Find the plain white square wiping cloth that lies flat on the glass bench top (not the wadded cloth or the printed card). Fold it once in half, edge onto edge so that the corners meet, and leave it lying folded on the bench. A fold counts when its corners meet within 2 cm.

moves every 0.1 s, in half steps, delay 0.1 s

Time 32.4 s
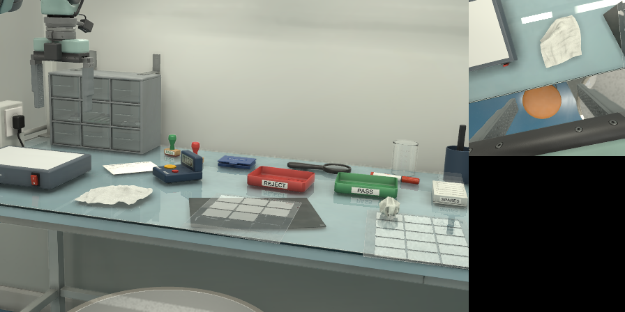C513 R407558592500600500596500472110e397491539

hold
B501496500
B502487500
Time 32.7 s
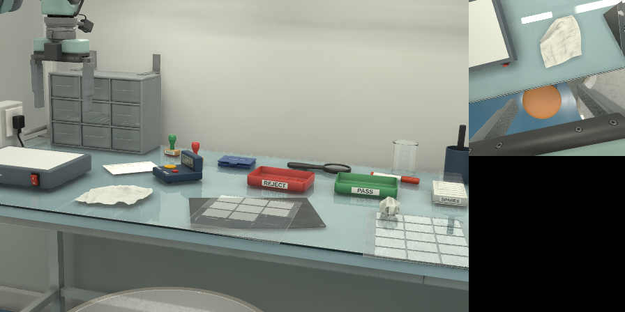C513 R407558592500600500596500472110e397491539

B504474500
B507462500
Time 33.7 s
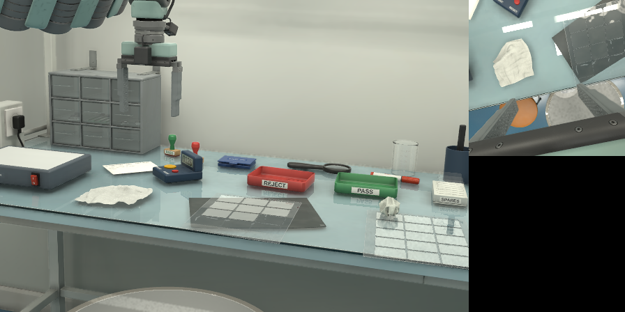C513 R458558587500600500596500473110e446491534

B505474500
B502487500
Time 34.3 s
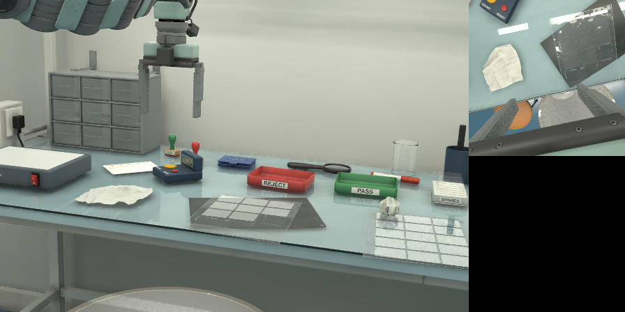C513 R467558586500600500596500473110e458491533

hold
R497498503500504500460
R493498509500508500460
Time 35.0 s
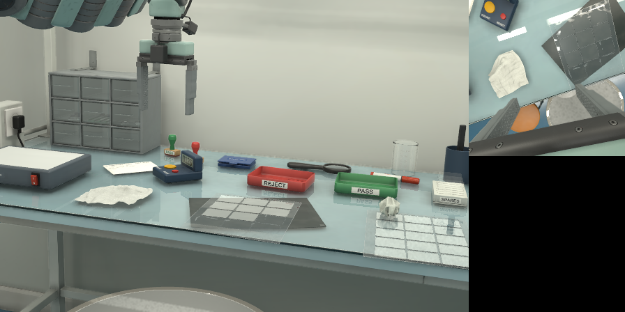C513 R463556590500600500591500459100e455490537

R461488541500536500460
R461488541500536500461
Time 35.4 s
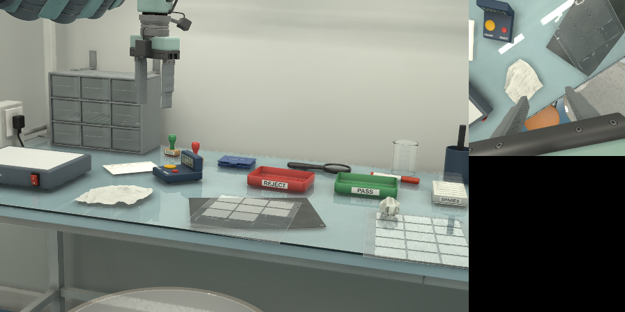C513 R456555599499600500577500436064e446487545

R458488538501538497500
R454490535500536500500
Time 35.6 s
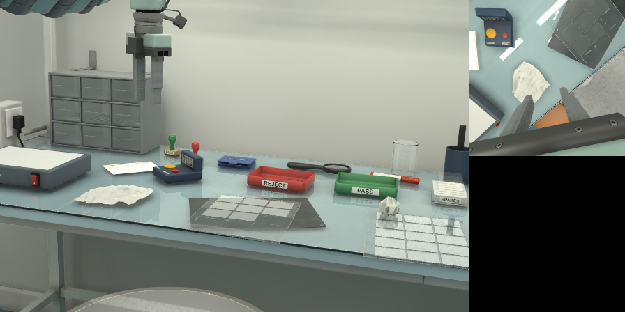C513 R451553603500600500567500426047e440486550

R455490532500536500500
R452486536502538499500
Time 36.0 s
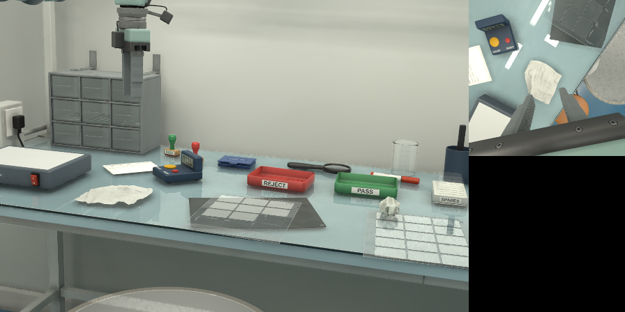C513 R441551610499600500544500410047e429482557

R452486534501536497500e433464531
R450490526499536498500e427452532
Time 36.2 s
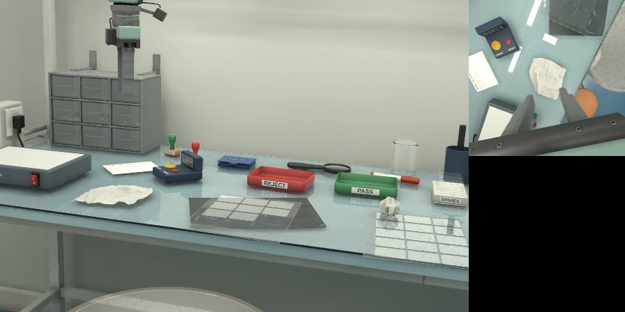C513 R437550614499600500531500405047e423479561

R454490524500532500500e434444529
R463492520502528499500e448452520
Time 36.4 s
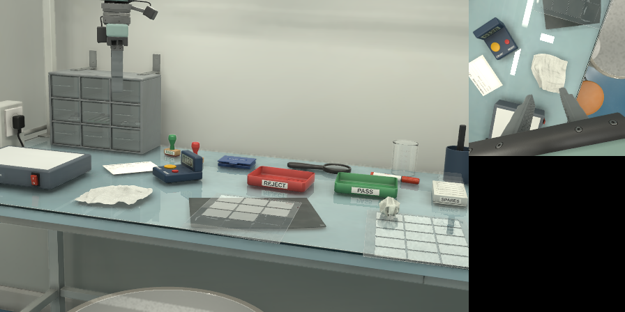C513 R431549617500600500518500402047e416474564

R473494514502520499500e467468514
R483498507499512498500e480478509
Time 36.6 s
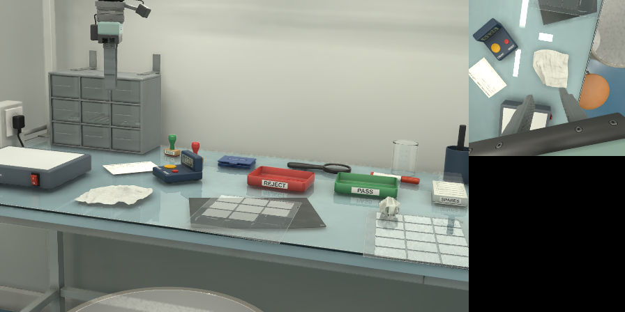C513 R427548618499600500509500400047e410468567

R493496505e489486505
hold
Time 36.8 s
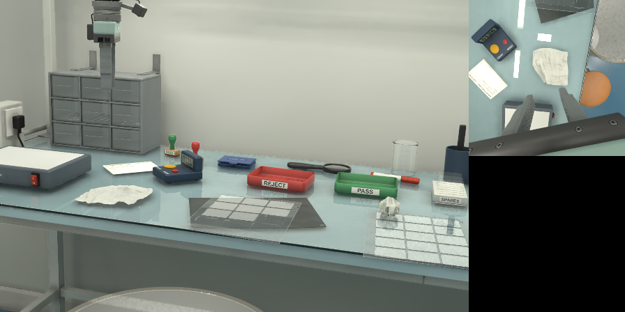C513 R426548619500600500505500400047e408466568

hold
hold
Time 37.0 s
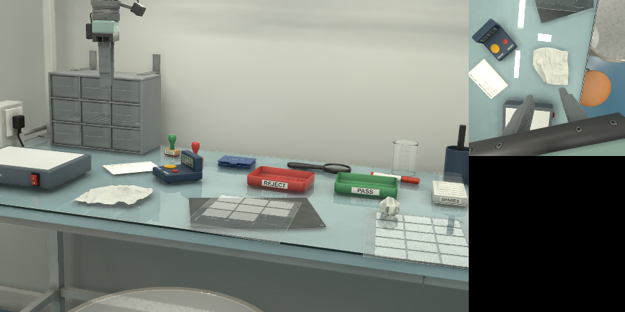C513 R426548619500600500505500400047e407465568

R500502500
R500506500
R500516500e500514500
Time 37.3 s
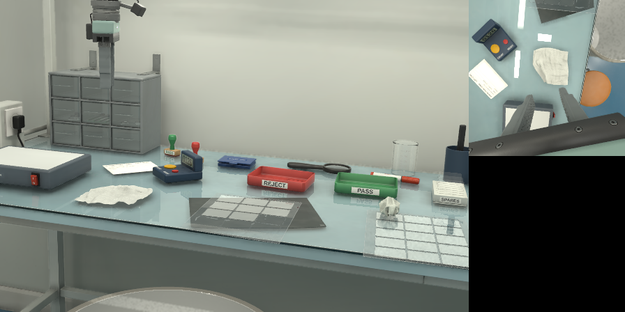C513 R426548619500600500505500400047e407465568

R500528500e500528500
R501538497e501540497
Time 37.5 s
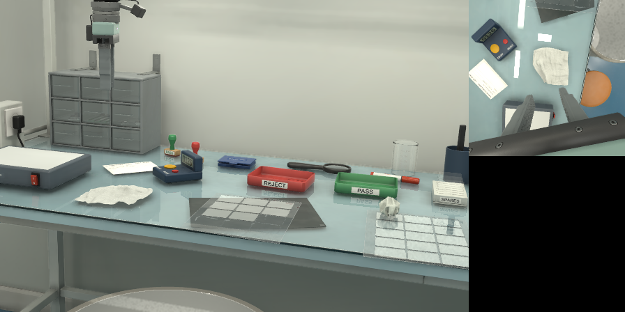C513 R426549619500600500505500400047e407466568

R500544500e501544497
R500554500e500548500
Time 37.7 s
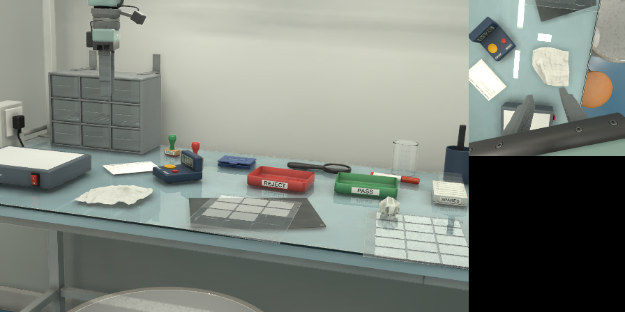C513 R426553619500600500505500400047e407471568

R500552500e500548500
R500546500e501544497
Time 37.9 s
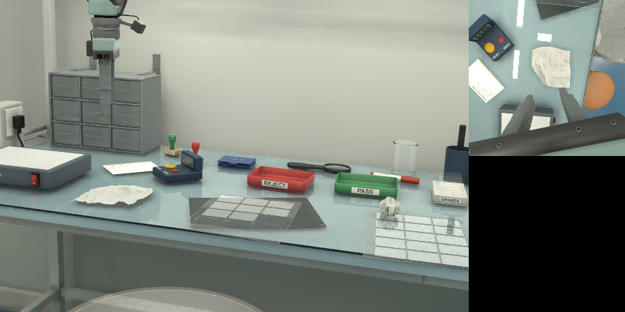C513 R426559619500600500505500400047e407476568

R500542500e501542497
R500538500e500538500
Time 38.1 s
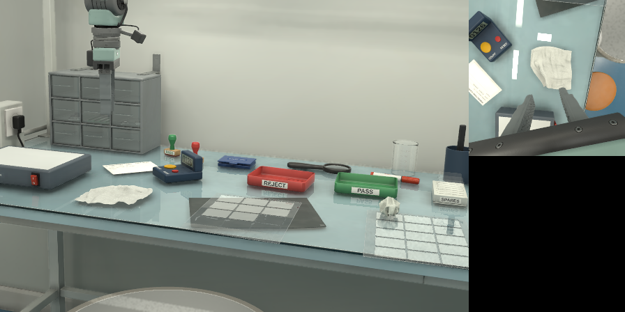C513 R426563619500600500505500400047e407481568

R500540500e500540500
R500540500e501540497
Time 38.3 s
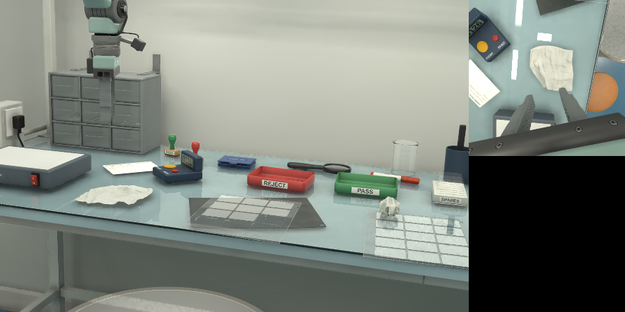C513 R426569619500600500505500400047e407485568

R500538500e501538497
R500538500e500540500
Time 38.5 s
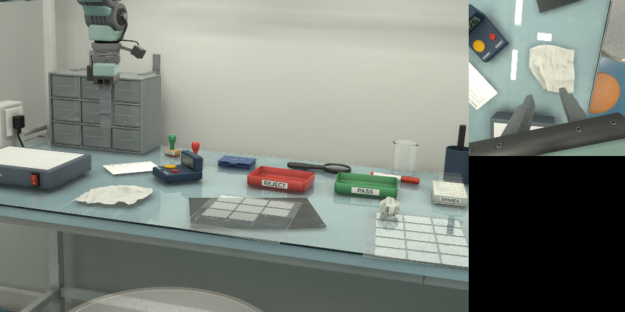C513 R426573619500600500505500400047e407489568

R500538500e499540498
R502544499e502542499
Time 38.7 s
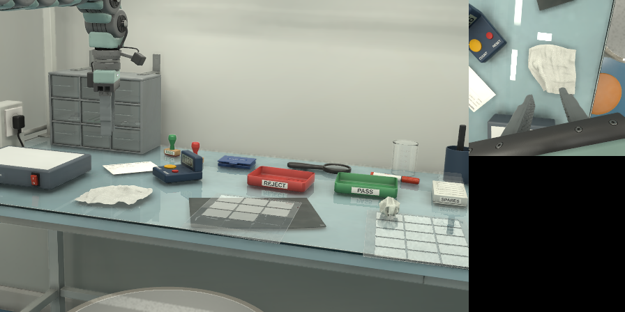C513 R426577619500600500505500400047e407493568

R500538500e500538500
R500538500e499538498
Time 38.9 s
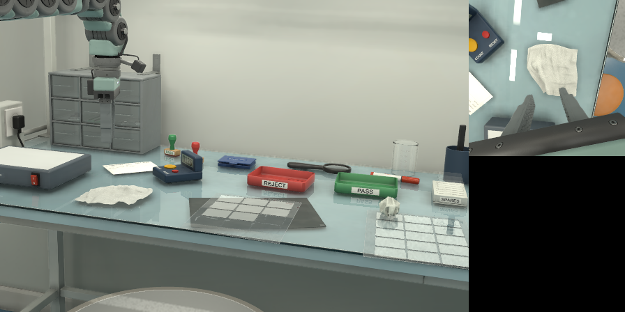C513 R426581619500600500505500400047e407498568

R498542501e499544498
R500546500e502546499
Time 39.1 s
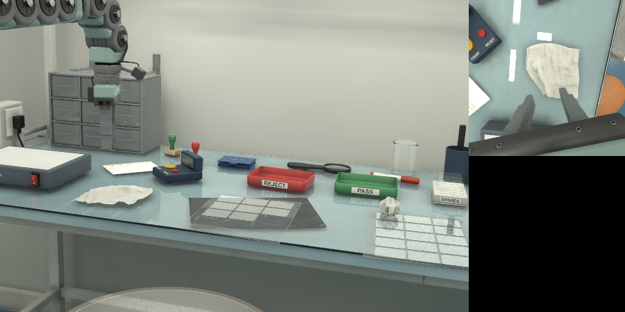C513 R426585619500600500505500400047e407502568

R500540500e500538500
R500538500e499538498
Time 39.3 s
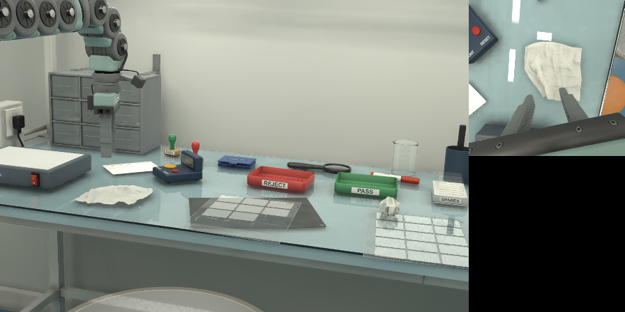C513 R426590619500600500505500400047e407507568

R500534500e499540498
R500526500e501534497
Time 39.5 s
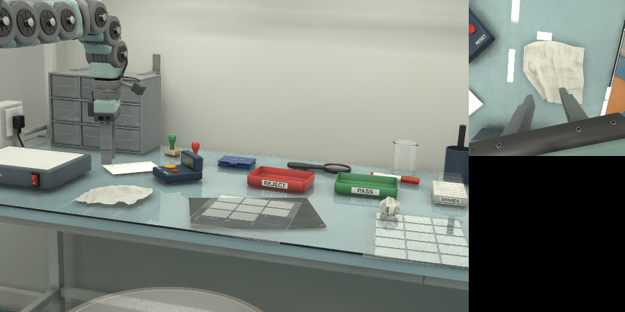C513 R426594619500600500505500400047e407511568

R500512500
hold
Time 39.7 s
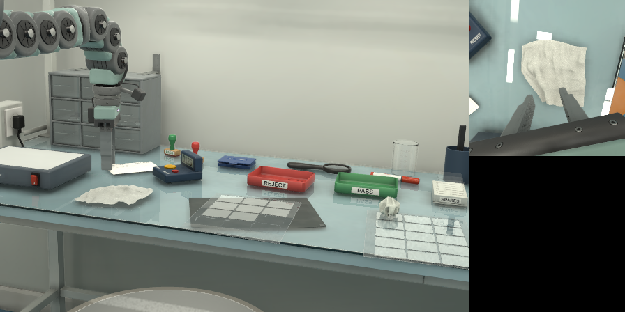C513 R426597619500600500505500400047e407515568

hold
hold
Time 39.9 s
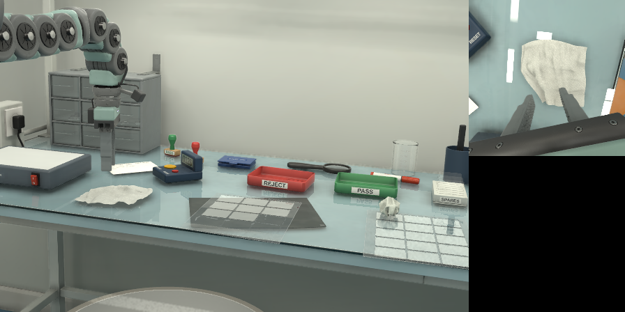C513 R426597619500600500505500400047e407515568

hold
R499508498500502500500
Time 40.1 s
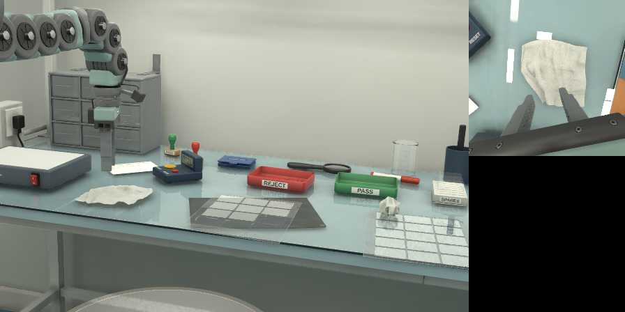C513 R426598619500600500505500400047e407515568

R497516497500504500500
R496528495501506502500
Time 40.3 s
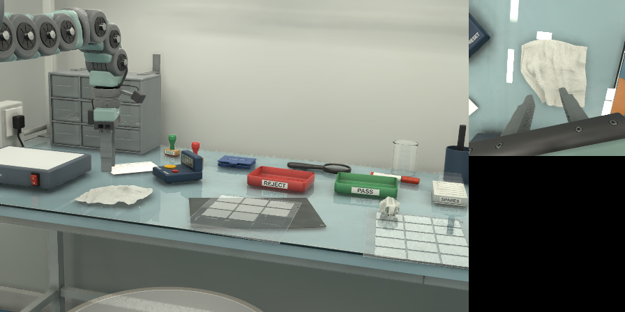C513 R426599619500600500505500400047e407515568

R493538494501508502500
R495544493500508500500
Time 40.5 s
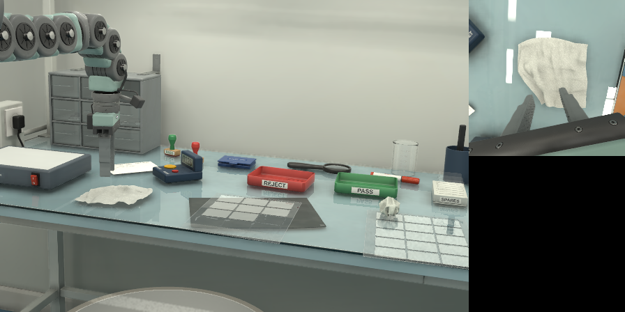C513 R425602618499600500502500400047e407516568

R497544497502506499500
R500538500
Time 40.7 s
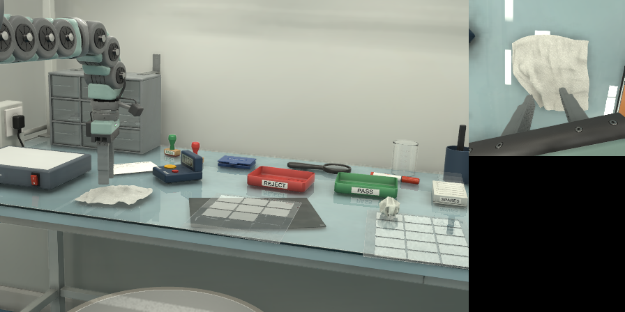C513 R425607618500600500499500400047e407518568

R500528500
R499518503
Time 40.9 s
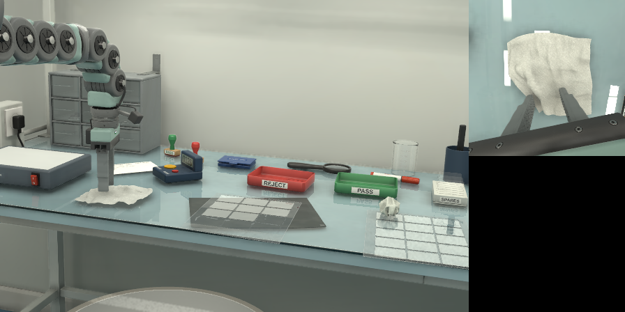C513 R425611617500600500498500400047e407520568

R499512503
R500510500
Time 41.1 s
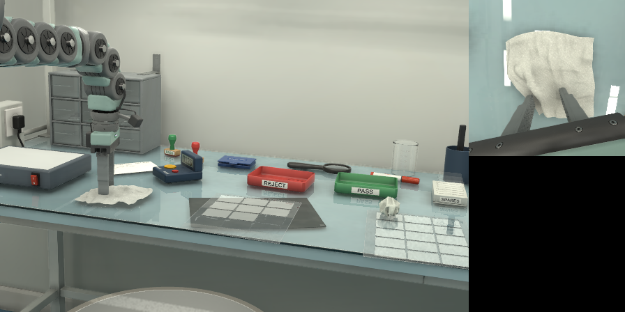C513 R425612618500600500498500400047e407521568

R500508500
hold
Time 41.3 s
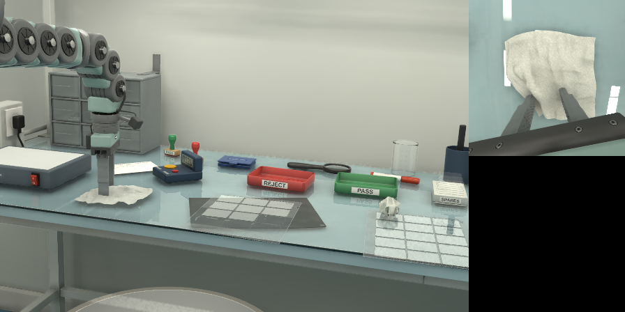C513 R425613618500600500498500400047e407522568

hold
R500502500
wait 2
R500504500
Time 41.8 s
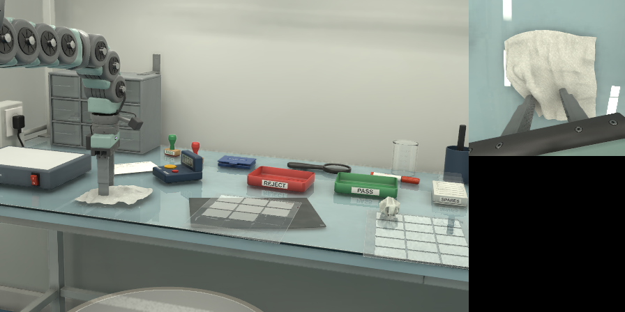C513 R425614618500600500498500400047e407522568

R500506500
hold
hold
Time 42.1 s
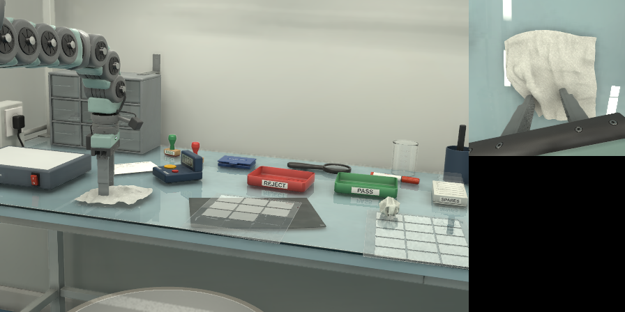C513 R425614618500600500498500400047e407522568

R500506504500500500540
R499508509500500500540
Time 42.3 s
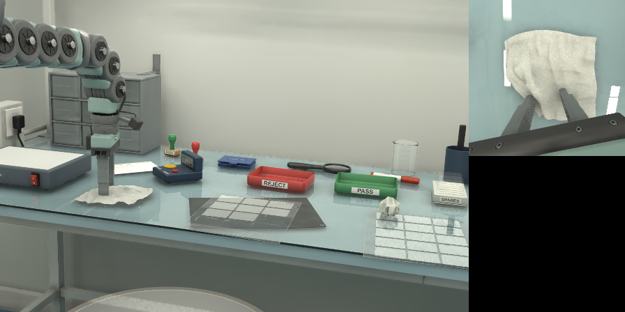C513 R425614618500600500498500400047e407522568

R500508511500502500540
R498508512500500500540
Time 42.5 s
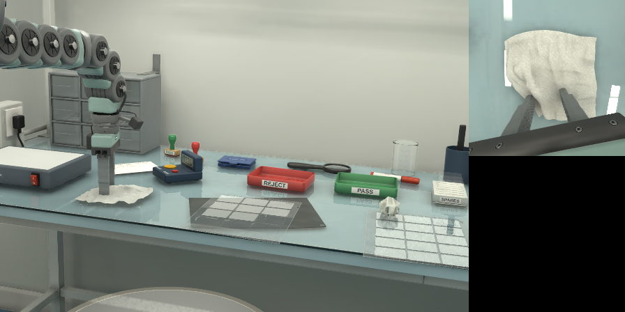C513 R425614619500600500498500400047e408523569

R498508512500500500540
R499508509500500500534
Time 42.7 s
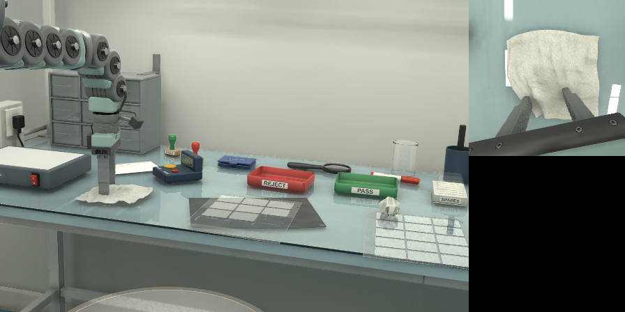C513 R425614621500600500498500400062e408523570

R501508508
R501508508
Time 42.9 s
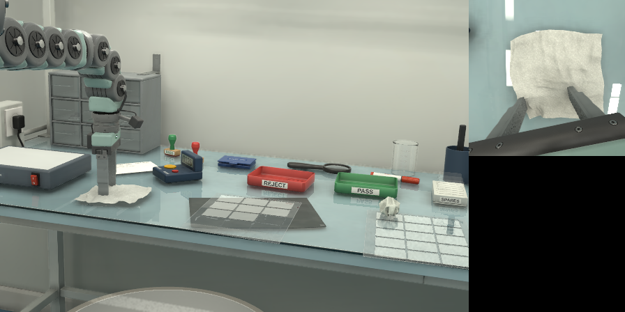C513 R424614622500600500498500400075e409523571

hold
R502506499
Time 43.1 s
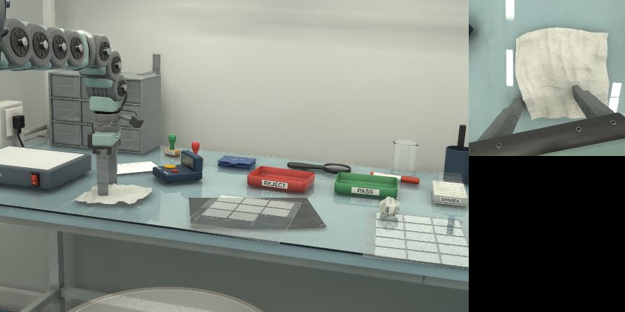C513 R425614623500600500498500400091e410524573

hold
hold
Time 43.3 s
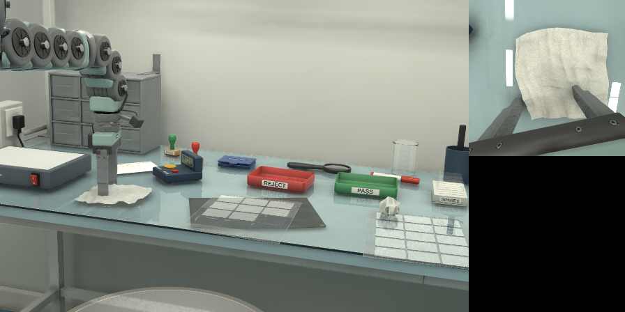C513 R425614623500600499498499400091e410524573

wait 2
R500498500503500501460
R499488498503498501460
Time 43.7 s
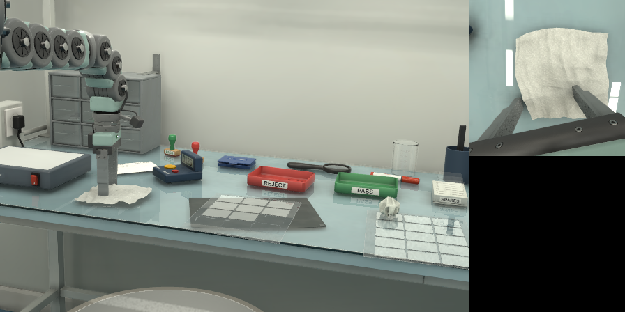C513 R425614623500600499498499400091e410524573

R499482498504490498460
R500480500504480494500
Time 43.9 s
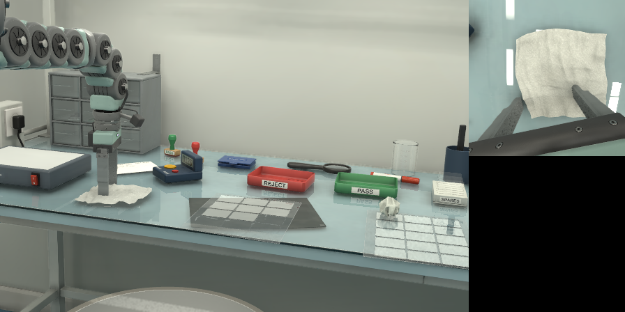C513 R425612623499600501500501400086e410523572

R498480496505470491464
R498478494506466493500e483516470
